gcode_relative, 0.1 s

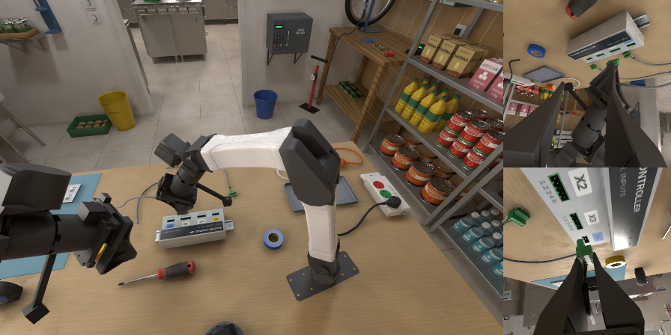R 348 18 91, 14 55 -82, -97 26 1, 14. L 203 131 216, 31 -57 -76, 89 46 1, 50. Camera -84 -30 648, 66 -26 -70, -37 -93 0

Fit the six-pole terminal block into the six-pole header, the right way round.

T1 G91 G1 X0.2 Y0.0 Z-3.0 A0.2 B-0.2 C0.7 S3.8
